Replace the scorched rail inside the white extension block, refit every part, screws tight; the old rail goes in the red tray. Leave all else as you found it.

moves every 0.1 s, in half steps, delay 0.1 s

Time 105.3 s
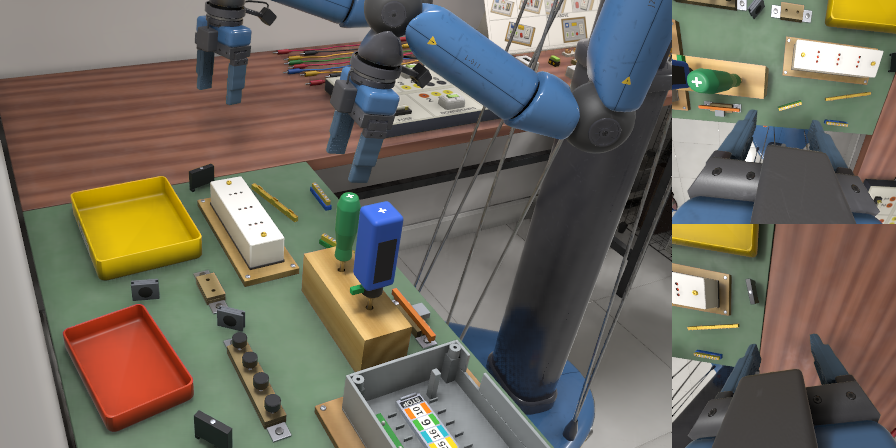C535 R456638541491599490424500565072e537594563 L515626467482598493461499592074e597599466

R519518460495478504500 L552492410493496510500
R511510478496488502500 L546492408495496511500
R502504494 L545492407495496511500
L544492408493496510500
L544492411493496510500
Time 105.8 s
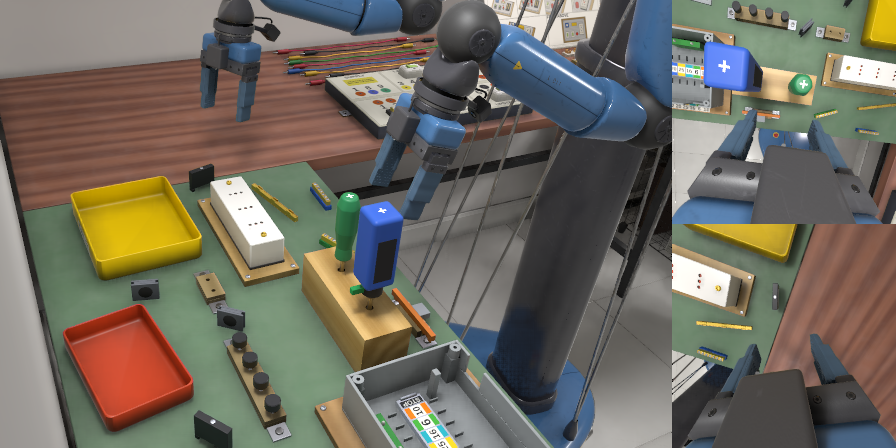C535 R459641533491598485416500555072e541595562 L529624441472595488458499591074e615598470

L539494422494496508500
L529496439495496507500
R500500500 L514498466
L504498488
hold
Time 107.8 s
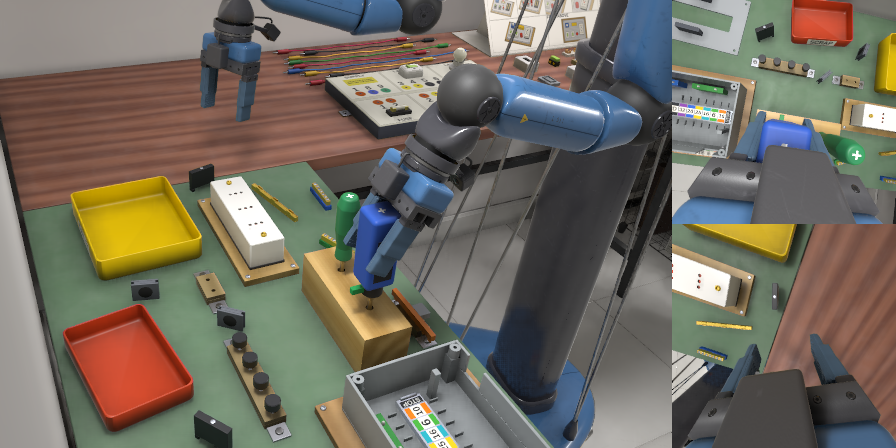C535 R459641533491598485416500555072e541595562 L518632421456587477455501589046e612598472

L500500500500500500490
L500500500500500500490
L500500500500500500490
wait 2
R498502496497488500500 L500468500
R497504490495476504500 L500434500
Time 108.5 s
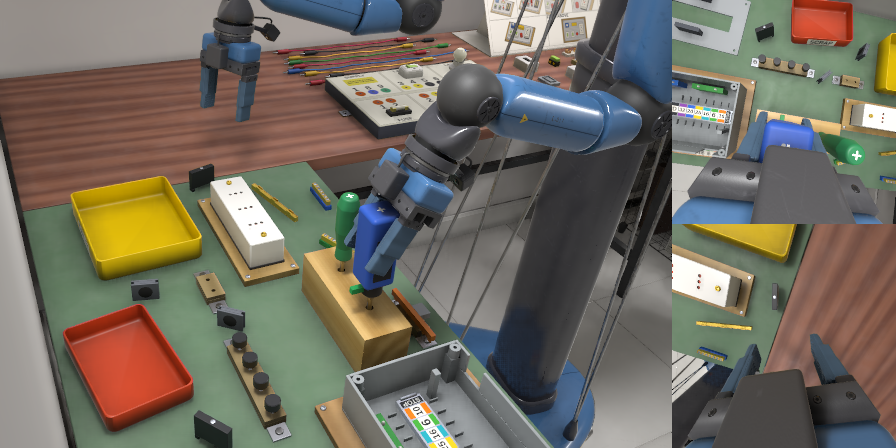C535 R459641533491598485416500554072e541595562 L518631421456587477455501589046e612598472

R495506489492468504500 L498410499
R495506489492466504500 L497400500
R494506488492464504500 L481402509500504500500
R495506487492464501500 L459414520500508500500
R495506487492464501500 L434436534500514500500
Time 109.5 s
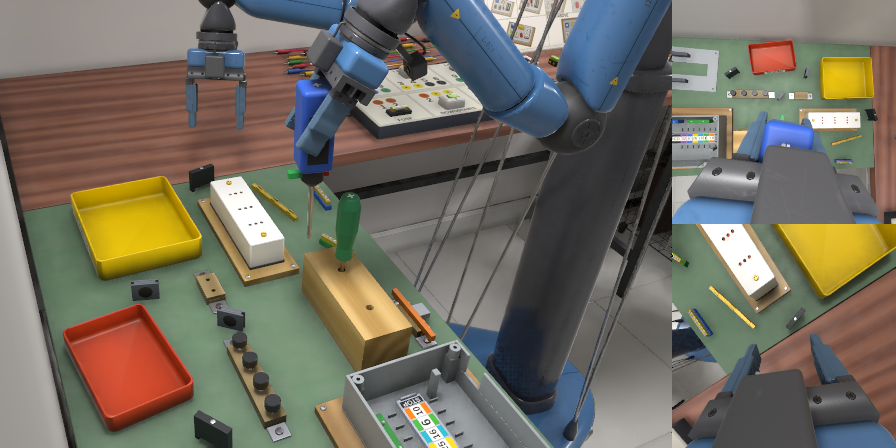C535 R457645527503594467400500490072e534593562 L494599438452587486473501596046e585597462

R498504489491464499500 L451508593502520501500
R498504489491466499500 L451508593500520500500
R499506492492468497500 L450508594500518500500
R497504493495474497500 L450510594502518501500
R498500496497486498500 L451510593502520501500
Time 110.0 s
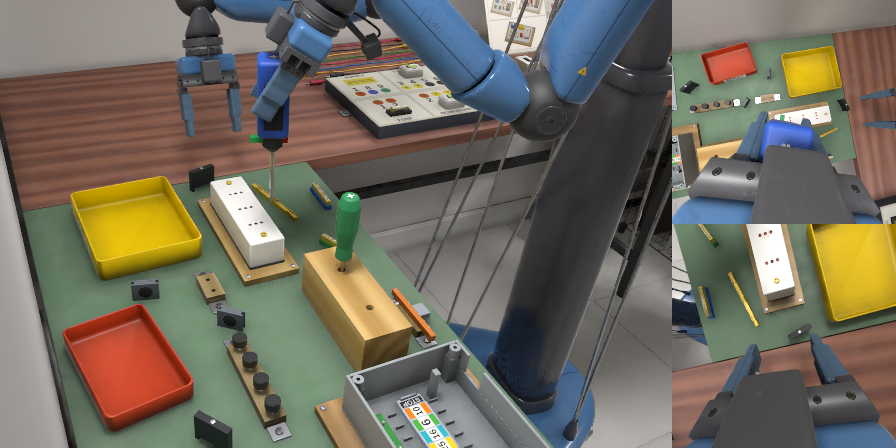C535 R456646524517591463409500459072e525589560 L480602464451587494490501599046e577596466

R501500498 L451508593500520500500
L452508594500518500500
L454510592502518501500
R502498501 L454516588502518501500
L457526580502516501500
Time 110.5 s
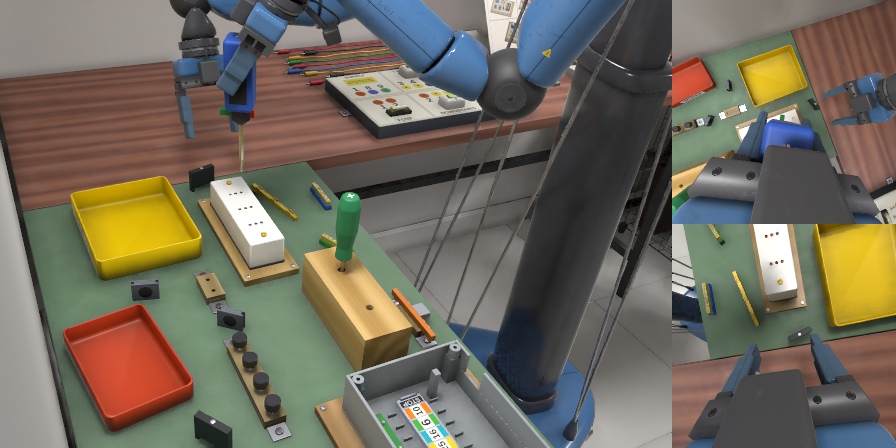C535 R456647523519591462411500455072e523588560 L466606490450587503507500600046e566592472

L472536553500512503500
L487538525
L500524507500502500500
L503506500
hold
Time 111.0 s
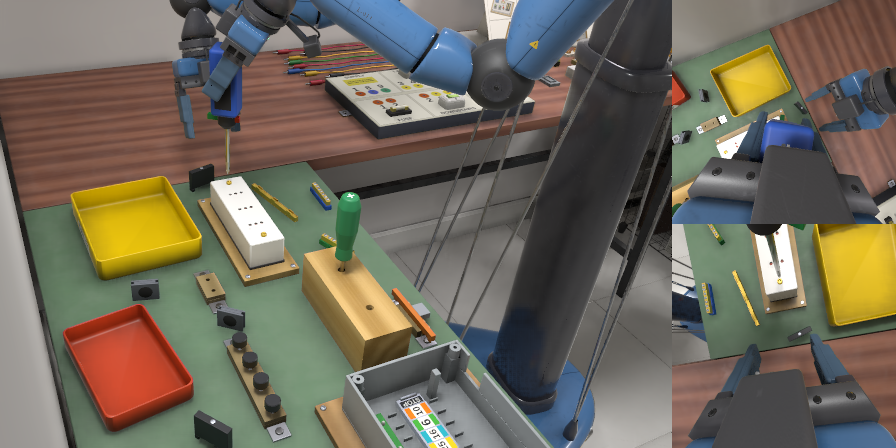C535 R456647523519591462410500455072e523588560 L461614500450587507514500599046e563590476

hold
L502510501
L502522501
L503522500
L503514500
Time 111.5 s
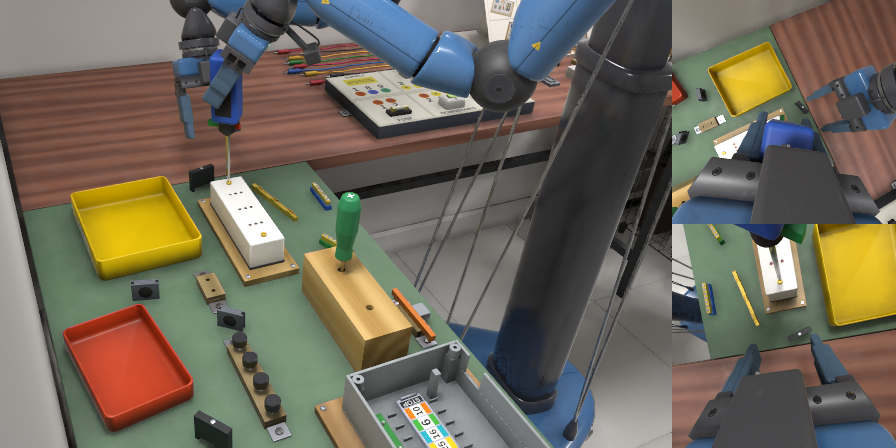C535 R456647523519591462410500455072e523588560 L461617500451587507514500599046e564590476

hold
L500504500
hold
hold
L500512500
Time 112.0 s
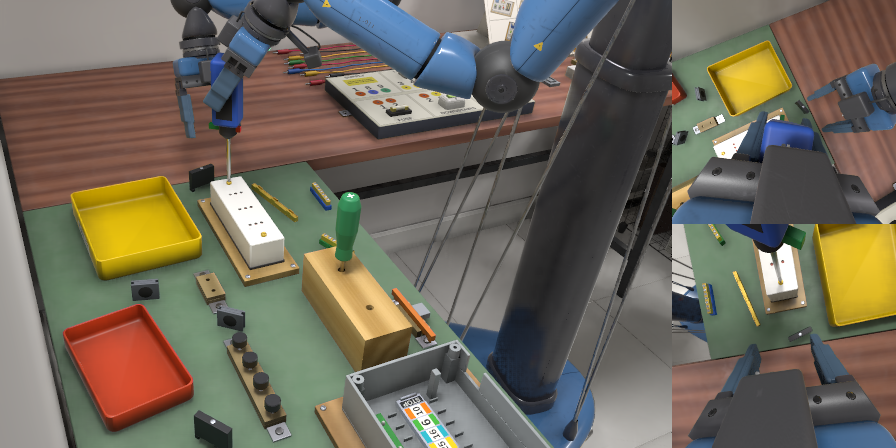C535 R456646523519591462410500455072e523588560 L461618500451587507514500599046e564591476

L500518500
hold
hold
hold
hold
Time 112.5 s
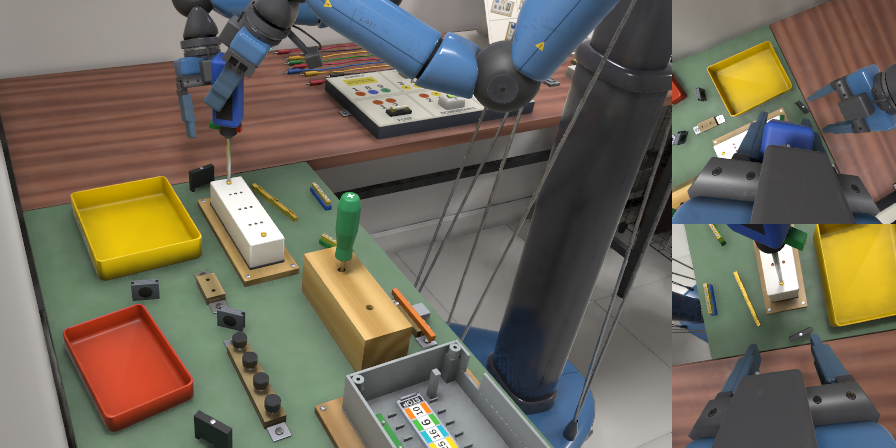C535 R456646523519591462410500455072e523588560 L461618500450586507515501599046e564591476

L498518499
hold
hold
hold
L498518499
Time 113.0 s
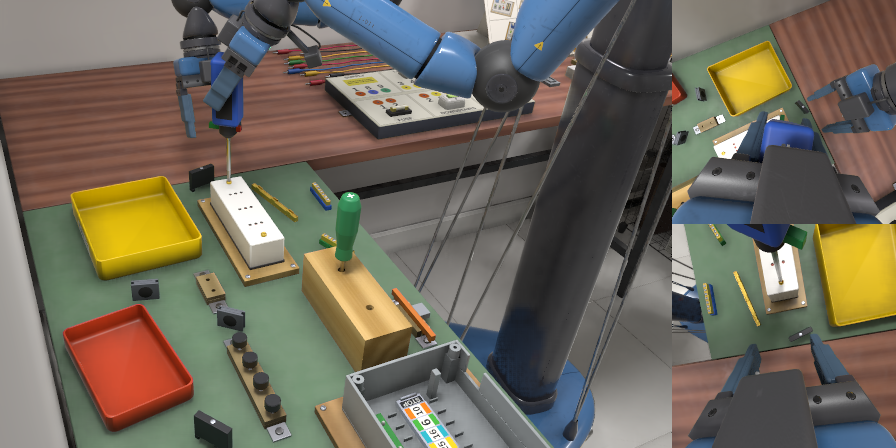C535 R456646523519591462410500455072e523588560 L461618500450587507515501599046e564590476

hold
hold
hold
hold
hold
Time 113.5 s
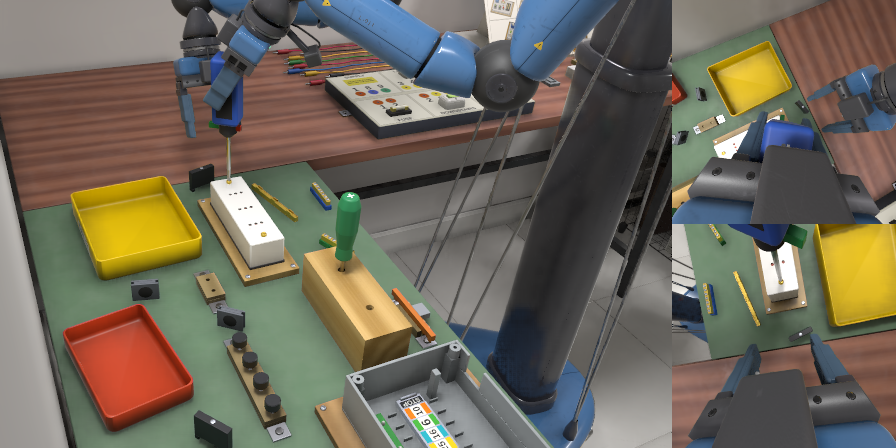C535 R456646523519591462410500455072e523588560 L461618500450587507515500599046e564590476

L498518499
hold
hold
hold
hold
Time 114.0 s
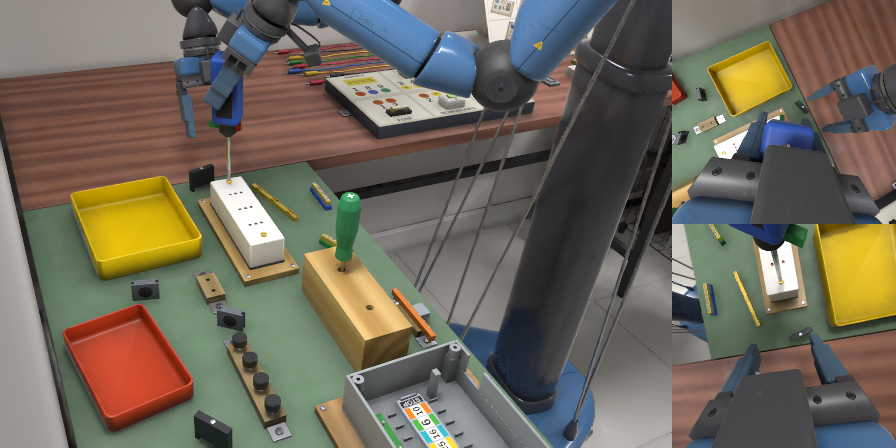C535 R456646523519591462410500455072e523588560 L461617500450587507515500599046e564590476

hold
hold
L498520499
hold
L498520499
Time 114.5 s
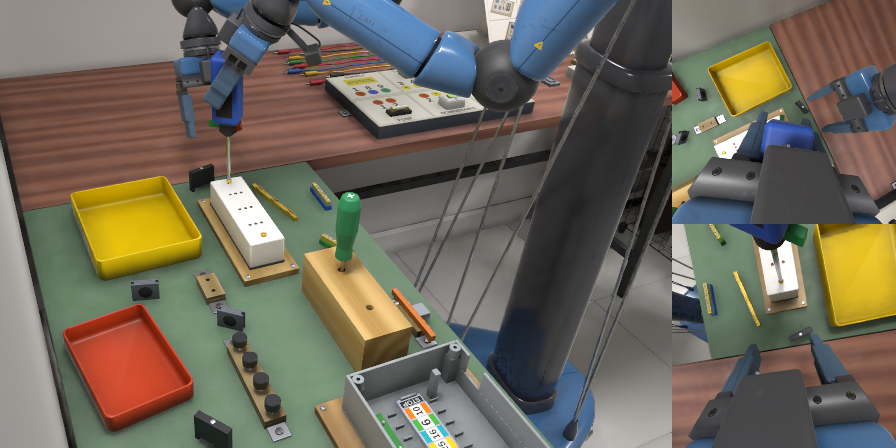C535 R456646523519591462410500455072e523588560 L461617500450586507515500599046e564590476

hold
hold
hold
hold
hold
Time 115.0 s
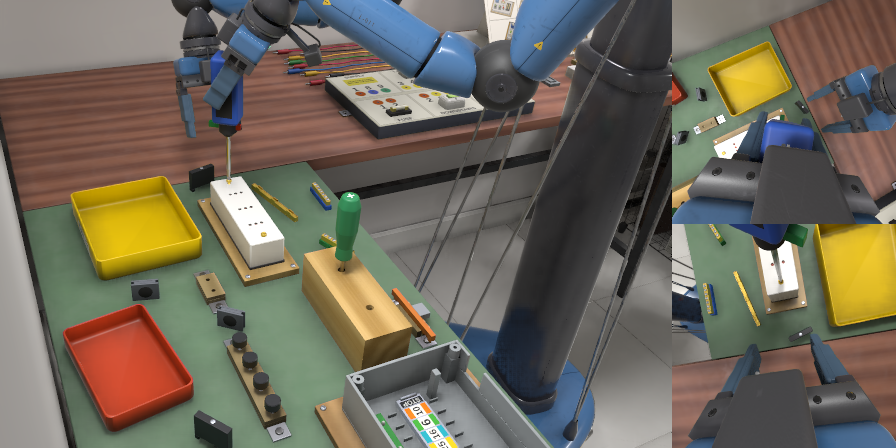C535 R456646523519591462410500455072e523588560 L461617500450587507515500599046e564590476

hold
L498500499
R498502496 L501482496
R507502476 L508468481
R522500452 L521464461
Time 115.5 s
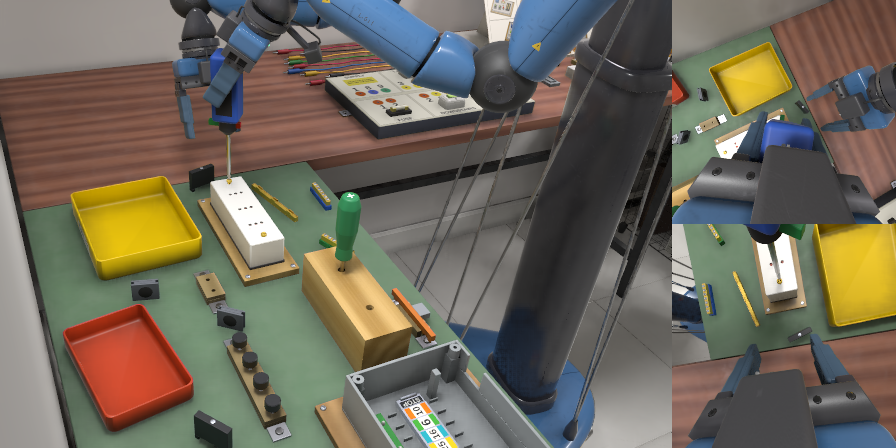C535 R456647522519591462410501456072e523588560 L461615499450587507515500599046e564591476

R536500430 L534478438
R541500416 L543490423
R541502411 L543496415
R538504409 L541498416
R537506411 L540500420
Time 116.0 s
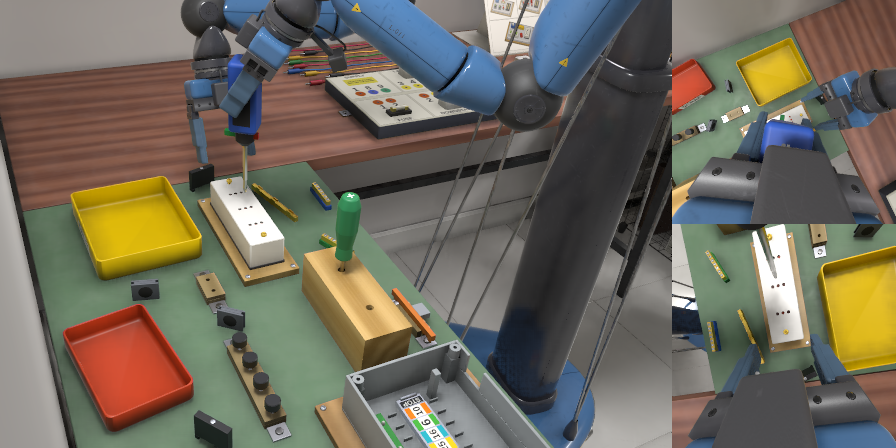C535 R466647501519591463410501455072e528589554 L471611480450586507515500599046e571594469

R536508415 L537502428
R534528428 L528510447
R527548445 L520514465
R517550470 L510510483
R507538487499498502460
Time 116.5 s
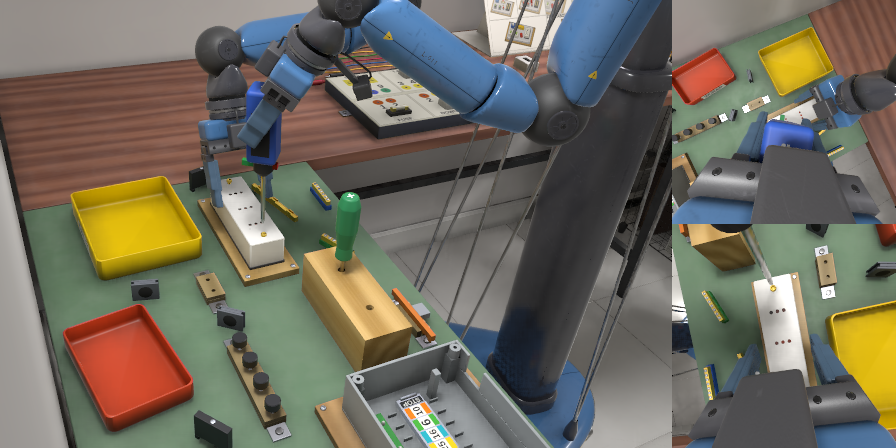C535 R474655481519591463411501455072e530588546 L479614464450587507515500599046e580596465

R501522496499500502460
R500508500500500500460
R502502501
R502500501500500500460
R496500499499500502490
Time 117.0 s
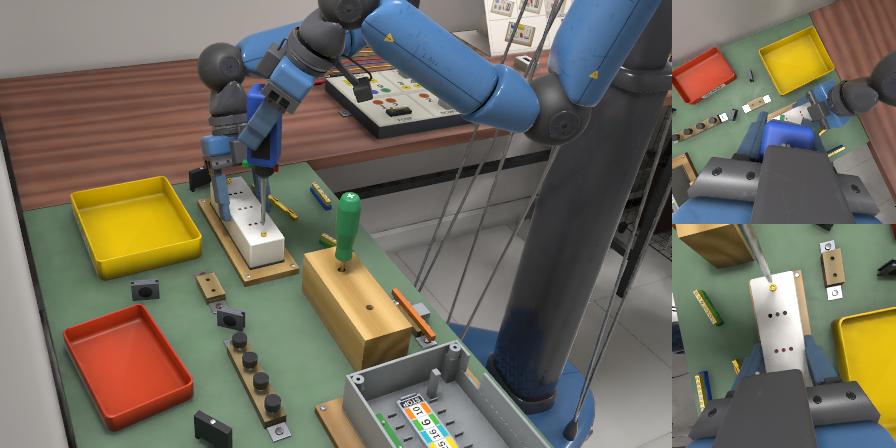C535 R475659481520591463411501455056e529587544 L479614464450587507514500599046e580597465

R497500498499500502490 L500498500
R498500499499500502490
hold
hold
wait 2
L501510498
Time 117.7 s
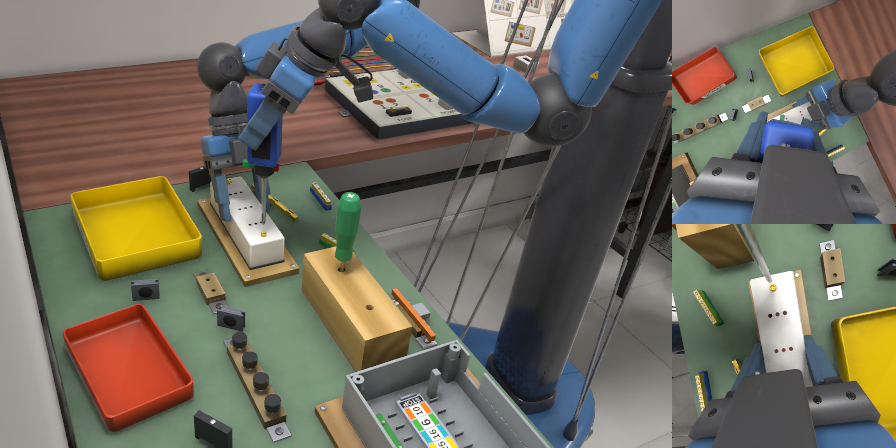C535 R475659481520591463411501455056e529587544 L479614464450587507514500599046e580597465

L501522498
L500522500
L500514500
L502508501
hold
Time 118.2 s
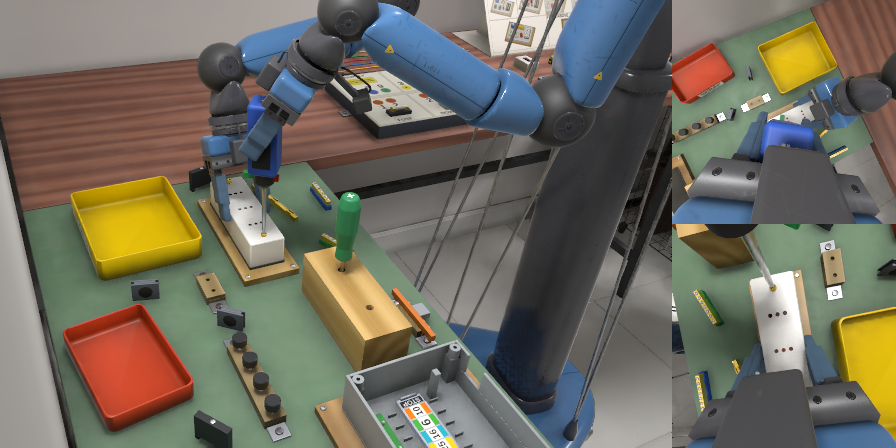C535 R475659481520591463411501455056e529587544 L479618464451587507514500599046e582597465

hold
hold
hold
L498512499
L498518499
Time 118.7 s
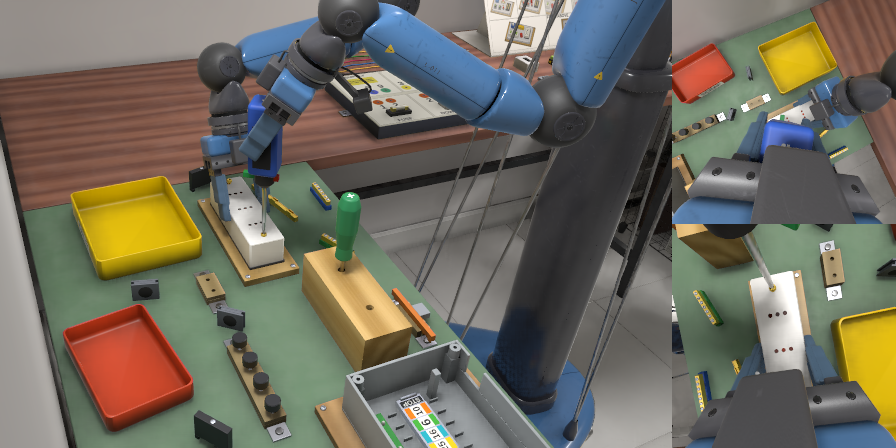C535 R475659481520591463411501455056e529587544 L479618464450587507515500599046e582597465

hold
hold
hold
R496500499
hold
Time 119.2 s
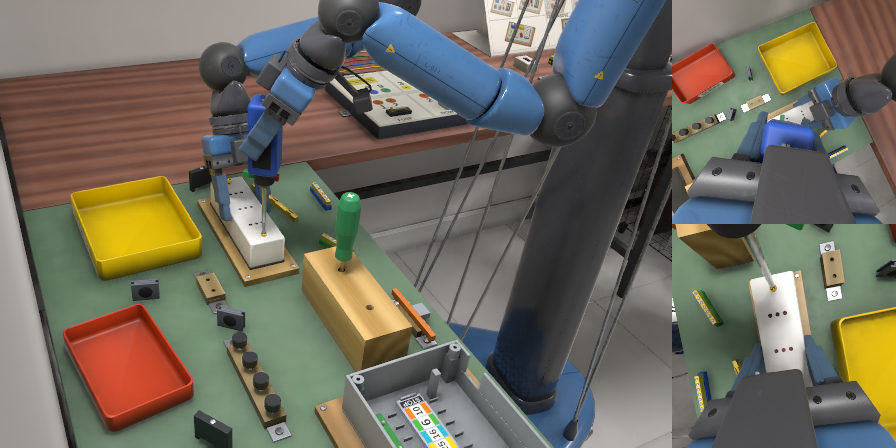C535 R475659481519591462411500455056e529587544 L479618464450587507515500599046e582597465

hold
hold
L498518499
hold
hold
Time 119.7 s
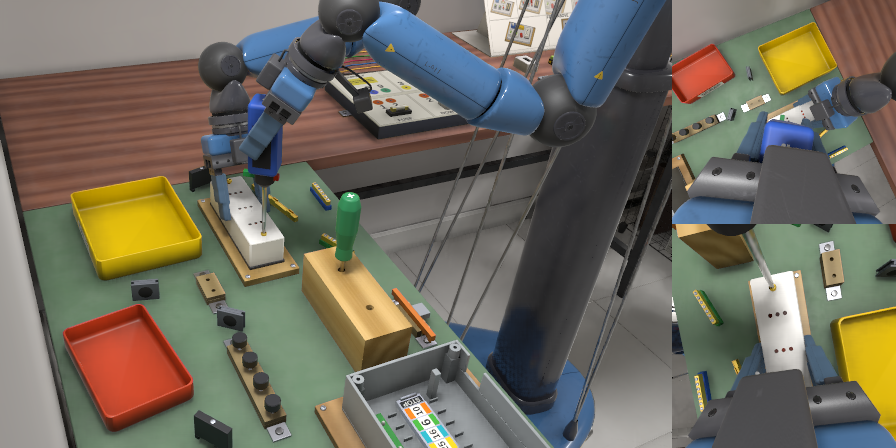C535 R475659481519591462411500455056e529587544 L479618464450587507515500599046e582597465

hold
hold
hold
hold
L498520499
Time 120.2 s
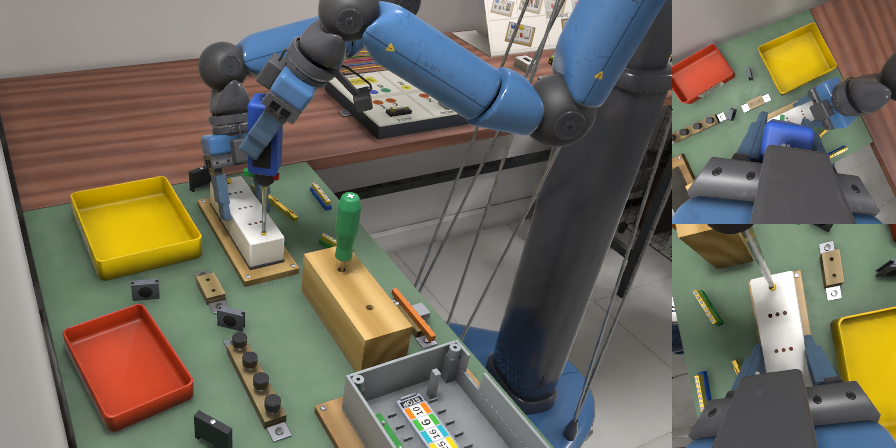C535 R475659481519591462411500455056e529587544 L479617464450587507515500599046e582597465

L498520499
hold
L498520499
hold
L498520499
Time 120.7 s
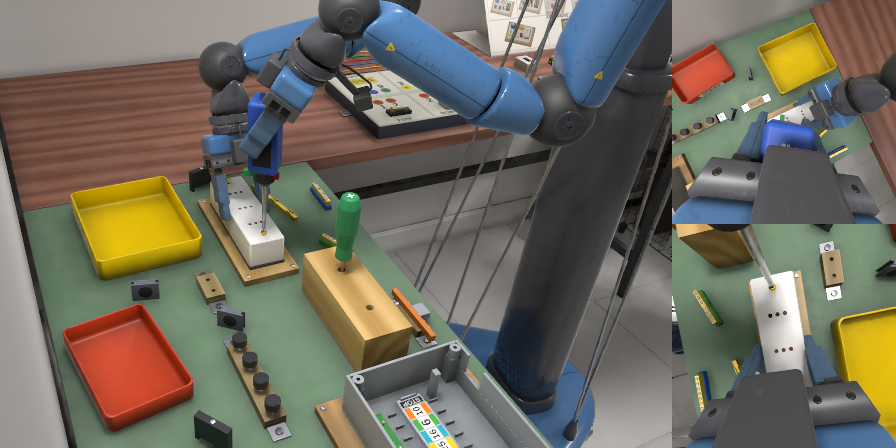C535 R475659481519591462411500455056e529587544 L479617464450587507515500599046e582597465

hold
L498520499
hold
hold
hold
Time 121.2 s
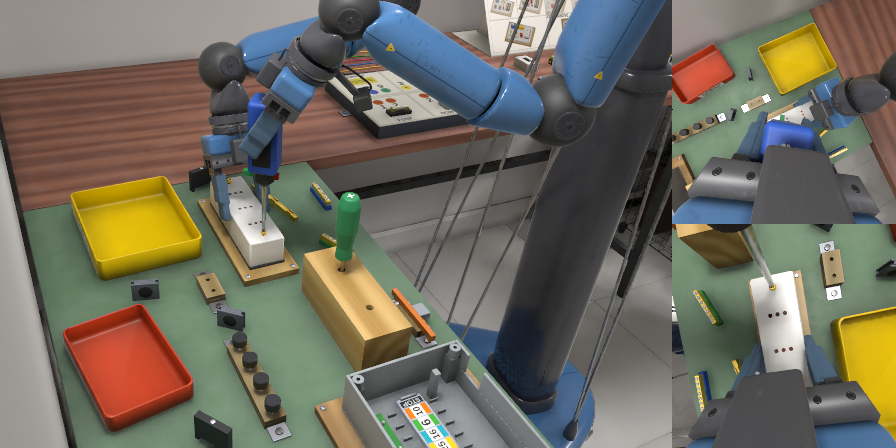C535 R475659481519591462411500455056e529587544 L479617464450586507515500599046e582597465

hold
L500498500
L501478498
L504452488500496500500
R498498499 L511436474500492500500
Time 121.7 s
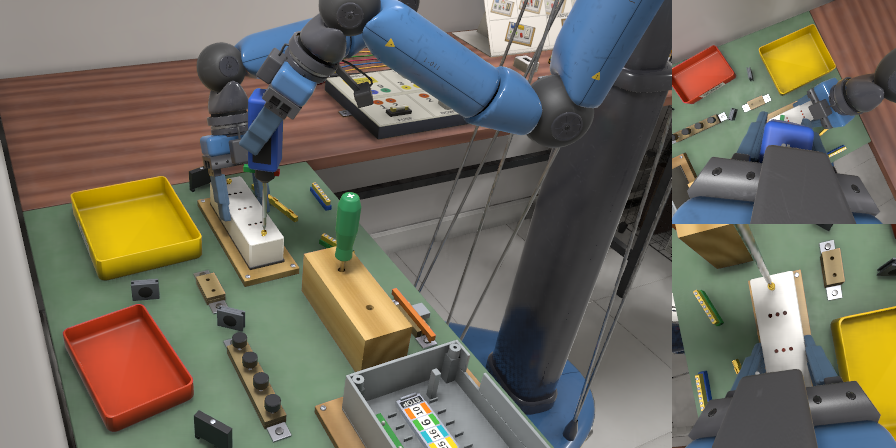C535 R475659481520591463411501455056e529587544 L479614464450587507514500599046e581597465

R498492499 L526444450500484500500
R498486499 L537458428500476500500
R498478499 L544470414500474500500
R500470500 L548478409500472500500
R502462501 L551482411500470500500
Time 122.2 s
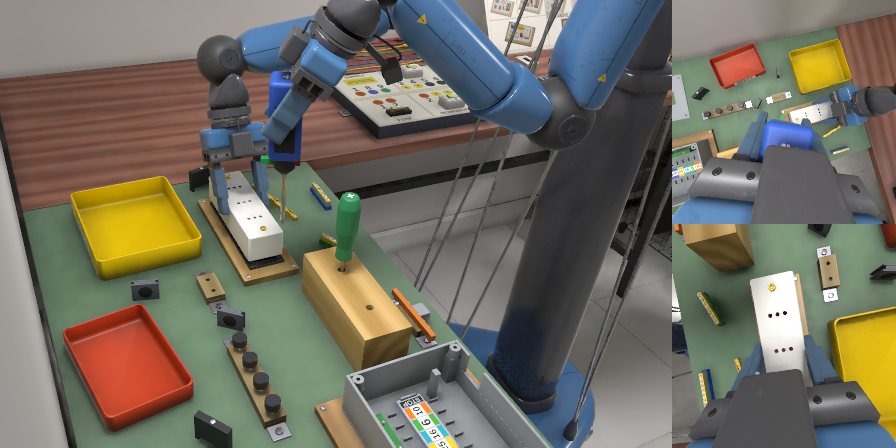C535 R474656481519591462411500455056e529588545 L488602446450586498495500600046e581597462

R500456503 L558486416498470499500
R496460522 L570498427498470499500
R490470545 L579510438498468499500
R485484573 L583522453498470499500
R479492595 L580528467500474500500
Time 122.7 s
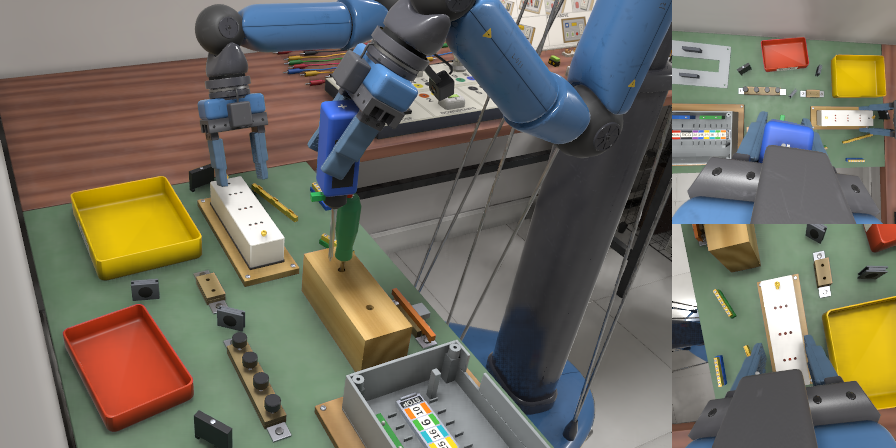C535 R473646487519591462411500455053e531589548 L506602426453587483467500594046e591598462

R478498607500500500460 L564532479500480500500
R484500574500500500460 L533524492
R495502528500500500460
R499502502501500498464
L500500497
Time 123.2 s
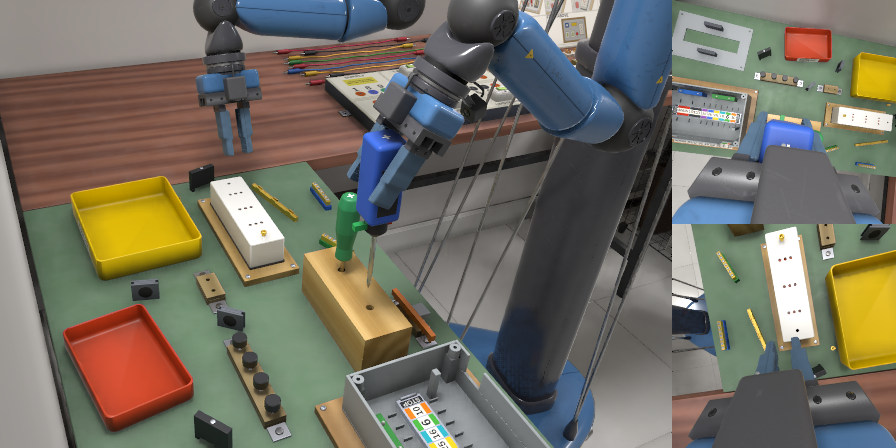C535 R469646506519590462411500455015e533592556 L517608422455587478457500590046e603599467

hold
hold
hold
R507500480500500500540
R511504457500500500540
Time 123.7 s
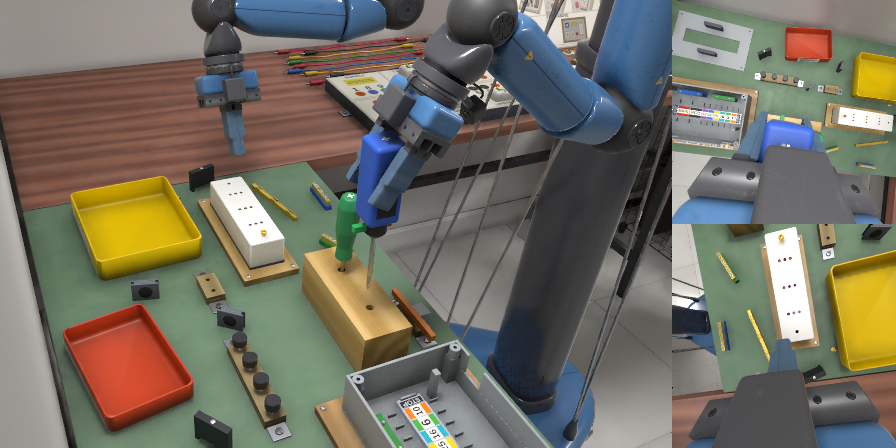C535 R469646505520591462411501455000e532591555 L517608422455587478457500590046e603599467

R511504447500500500540
R512504445499500502540
R514504446499500502540
R514508446500500500540
R513526448500500500540
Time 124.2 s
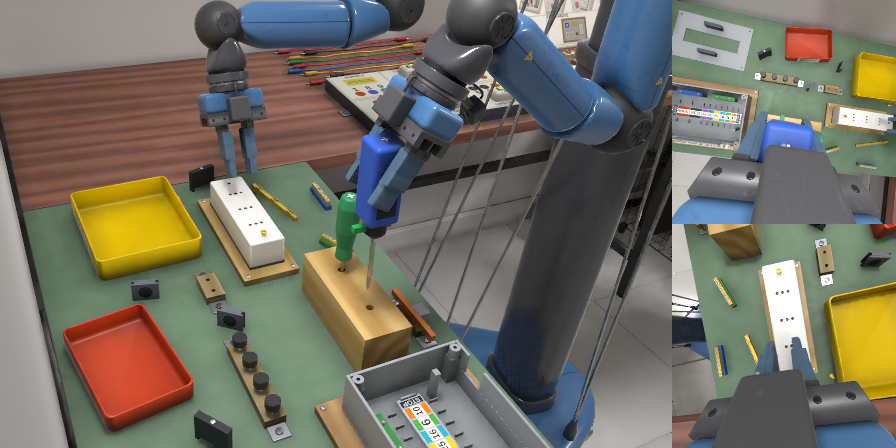C535 R472647490519591462411500455031e532590550 L516608421455587478457500590046e603599467

R515546452499500502534
R510550468
R508544486500500500460
R503526495500500500460
R501508498500500500460
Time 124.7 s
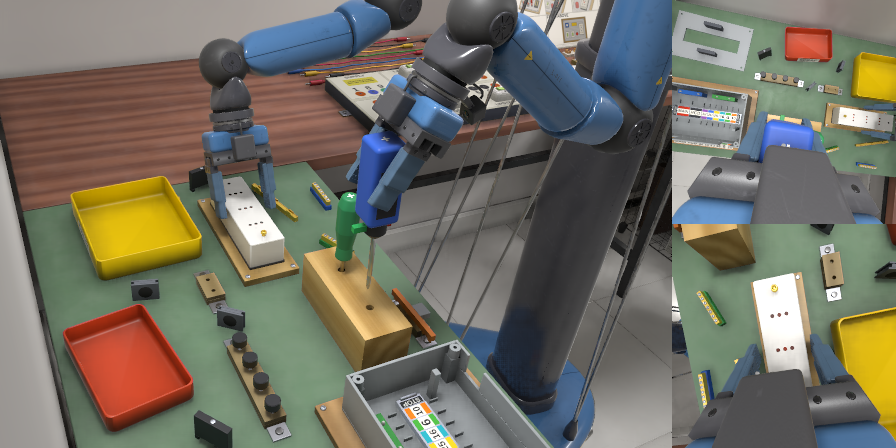C535 R475659481520591463411500455072e530588545 L516608421455587478457500590046e603599467

R500500500500500500460
hold
R502498501500500500460
R502498501500500500490
R502500501500500500490
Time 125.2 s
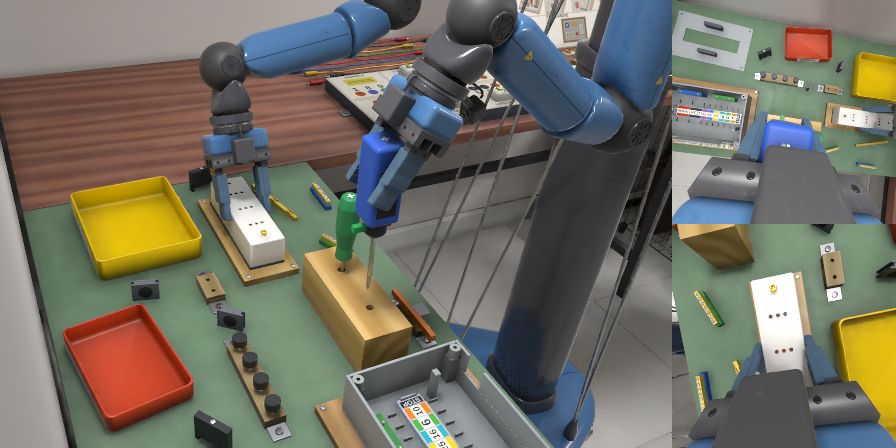C535 R475659480519591462411500455056e530588545 L516608422455587478457500590046e603599467

R502500501500500500490
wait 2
R502496501
R502492501
R502488501
R502488501
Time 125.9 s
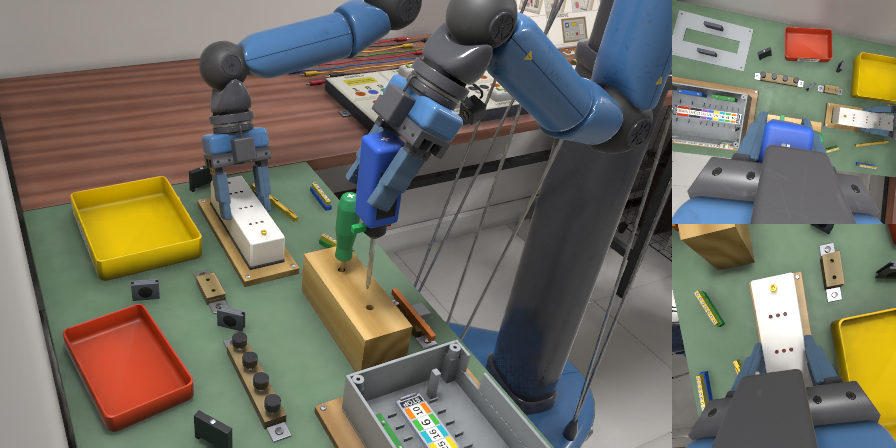C535 R475659480519591462411500455056e530588545 L516608421455587478457500590046e603599467

hold
hold
R502496501 L487480508500506500500
R500504503 L468464517500514500500
R500510500 L449456530500520500500
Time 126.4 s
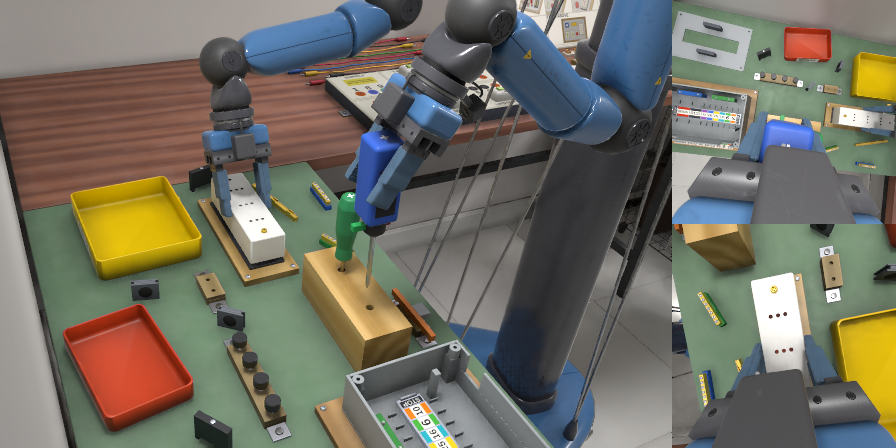C535 R475657481519591463411500455056e530588545 L515607422455587479458500591046e601599466

R498510499 L437458543500526500500
R502506501 L433474560500530500500
L436492572502530501500
L442506581502528501500
L445514584500528500500
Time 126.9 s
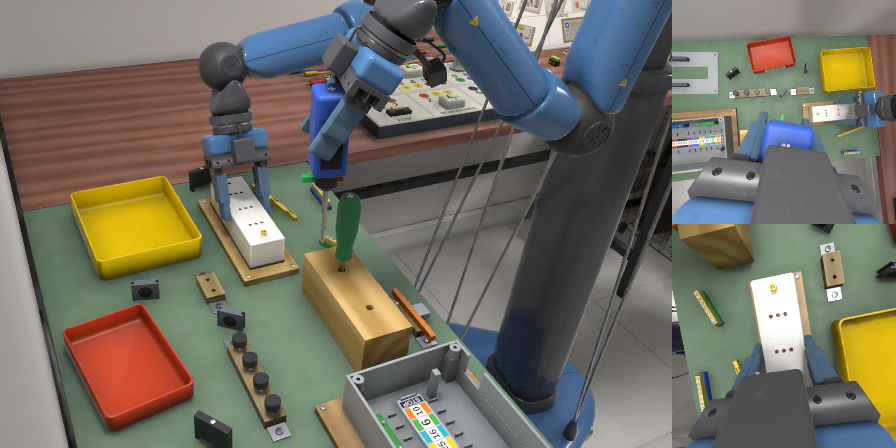C535 R475659480519591462411500455056e530588545 L499599436451587491481500598046e587598461

L446518582500528500500
L446520582502526501500
L450528577502524501500
L457534567500522503500
L473538545500516503500
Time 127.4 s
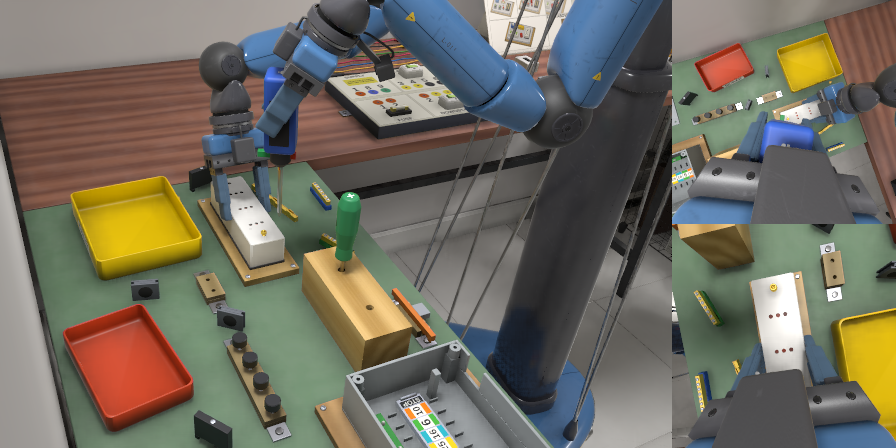C535 R475659481519591462411500454056e530588545 L483605458451587503507500600046e580596464

L489538522500508500500
L497524508
hold
L503498500
hold
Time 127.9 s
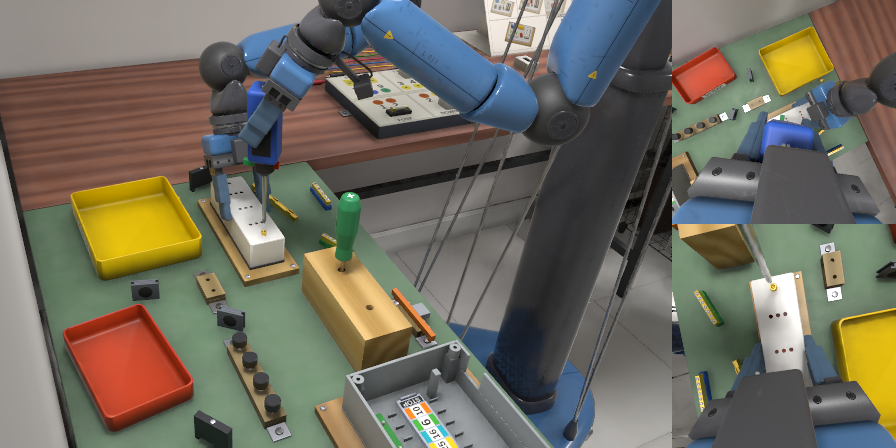C535 R475659481519591462411500454056e530588545 L479613465451587507514500599046e580597465

hold
hold
hold
L504496501
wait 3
L498508499
L498518499
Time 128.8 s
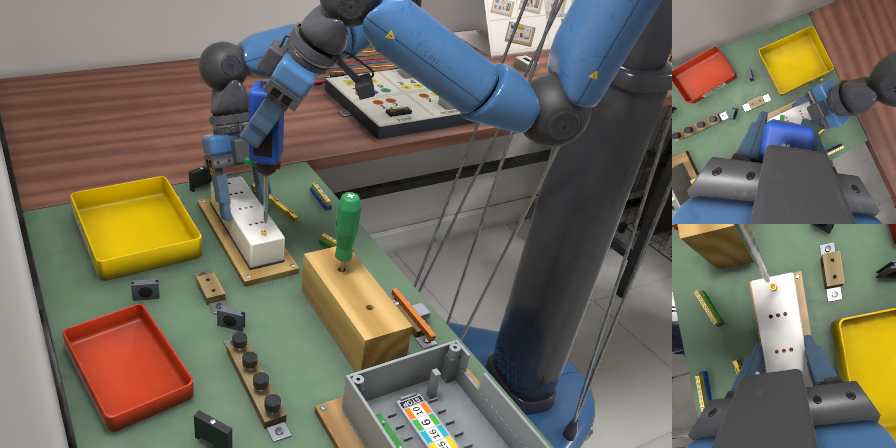C535 R475659481519591462411500454056e530588545 L479613465451587507514500599046e580597465

L501520498502500501500
L501514498
L502506501
L502504501
hold
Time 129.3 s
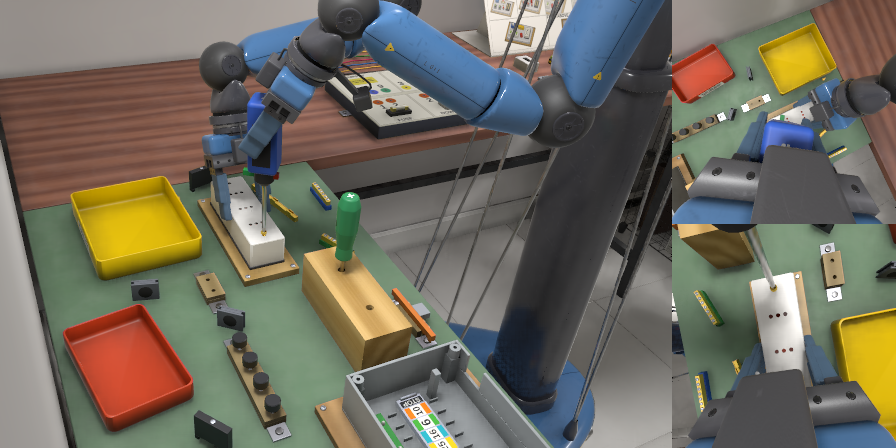C535 R475659481519591462411500454056e530588545 L479617464450586507514500599046e582597465

hold
L502504501500500500500
hold
L500508500
L500514500
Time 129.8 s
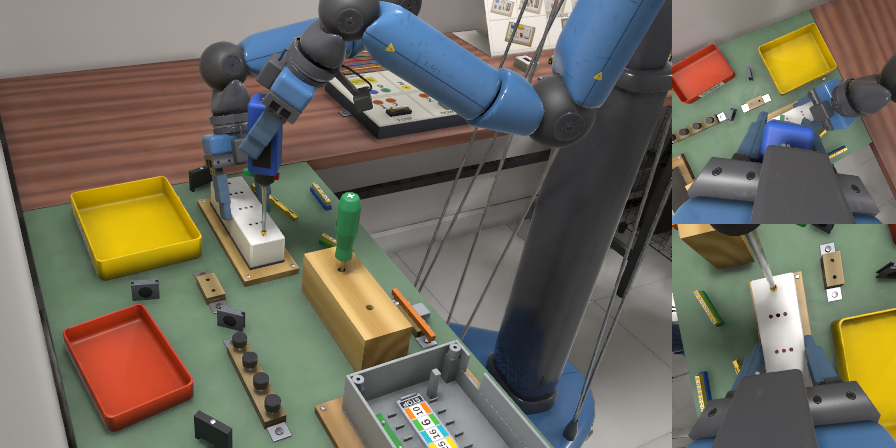C535 R475659481519591462411500454056e530588545 L479617464450586507514500599046e582597465

L500516500
hold
hold
hold
hold
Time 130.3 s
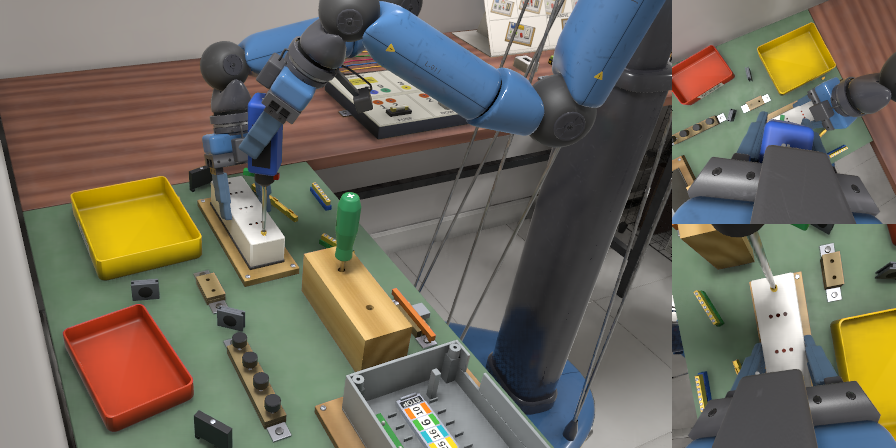C535 R475659481519591462411499454056e530588545 L479617464450586508516500599046e582597465

hold
hold
hold
hold
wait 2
L500498497
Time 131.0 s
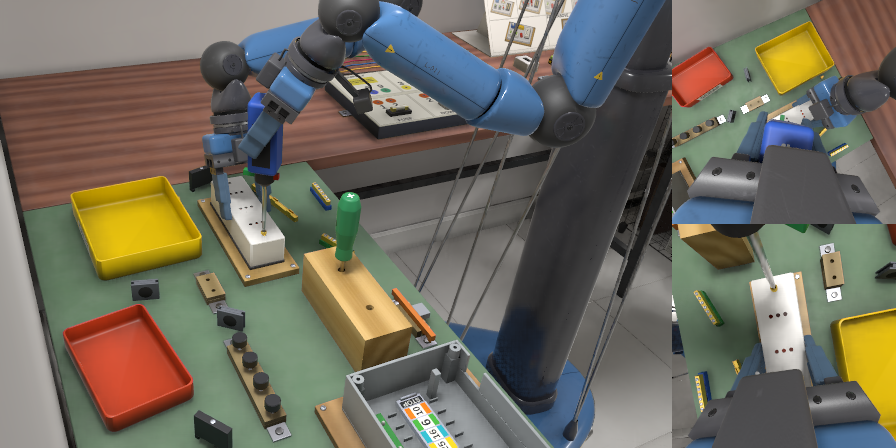C535 R475659481519591462411499454056e530588545 L479617465450586509518500598046e582597465

L500478497
R502496501 L498460499
R502492501 L500446500
R503488502 L501442498
R503486502 L509464501
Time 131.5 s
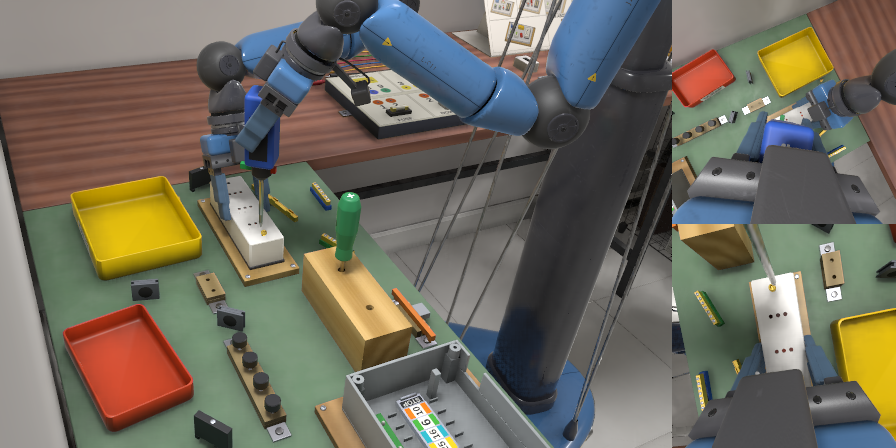C535 R475658480520591463411501454056e530588545 L478612464450586508515500599046e581597465

R502492501
hold
hold
hold
hold
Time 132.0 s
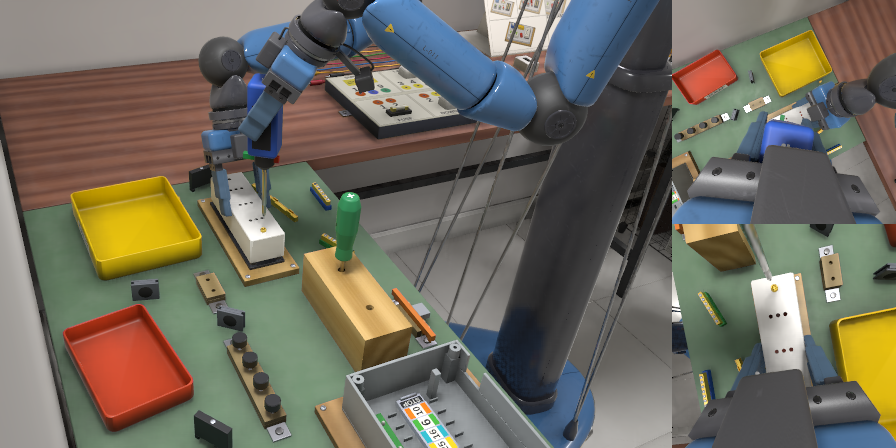C535 R475657481519591463411500455056e530588545 L479610464450586507514500599046e579596465

L503496502
R506496502
L502496504
R502498501
hold
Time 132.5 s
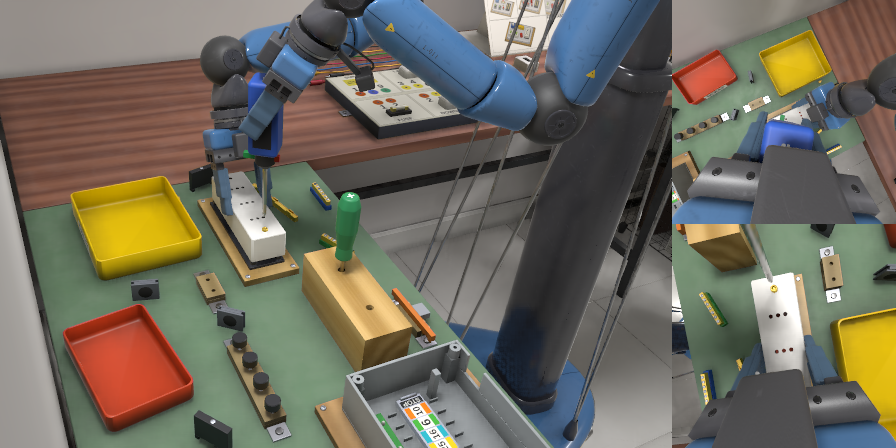C535 R476657481519591462411500455056e530588545 L479610465450586507514500599046e579596465

hold
hold
L509480487500496500500
R502496501 L518464471500492500500
R502488501 L528464447500484500500
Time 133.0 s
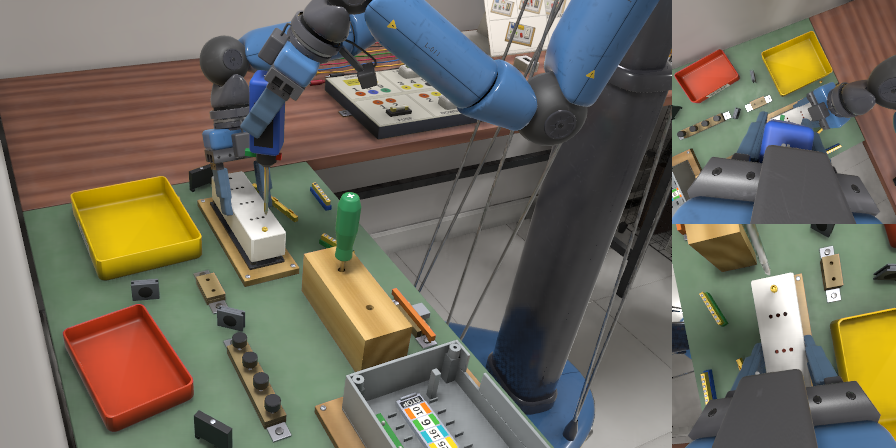C535 R475657481519591462411500455056e530588545 L480608463450586506512500599046e579596464

R502480501 L538472426500476500500
R501466498 L544476414500474500500
R500454503 L548480412500472500500
R496456519 L552484414497470500500
R491466543 L557488418498470499500
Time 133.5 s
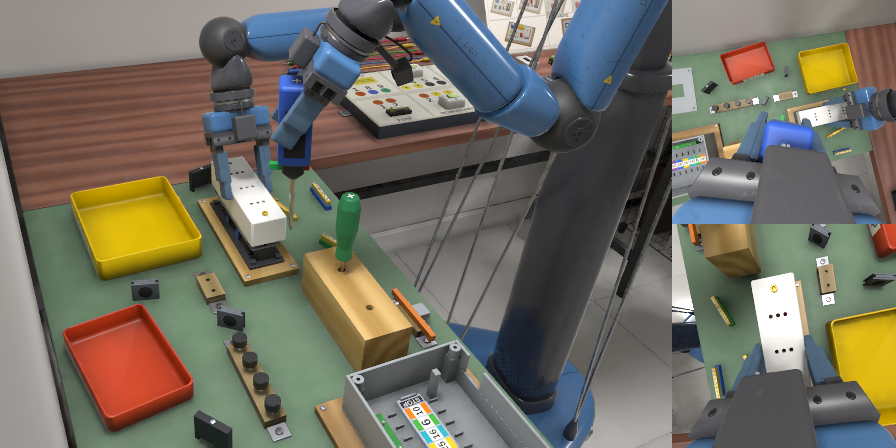C535 R475648481519591463411500455056e531589546 L491601441450586495489499599046e582597461

R483480572 L567498427498470499500
R479492595 L577510440498470499500
R476498606 L583520456500472500500
R476500609 L582528468500474500500
R475500607 L562532478498480499500
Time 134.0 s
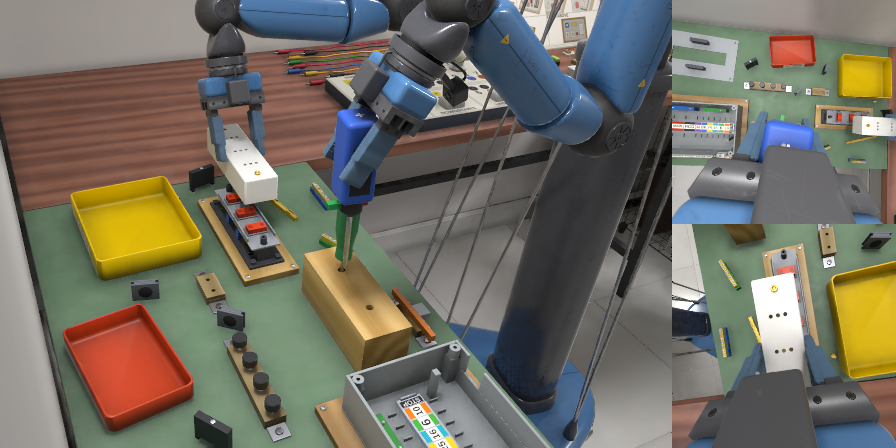C535 R470645505519591462411500455056e533592555 L511604424453586482463500593046e595599463

R475498607500500500500 L539532486498488499500
R474500609 L517520493
R474502609
R473500606
R473500606
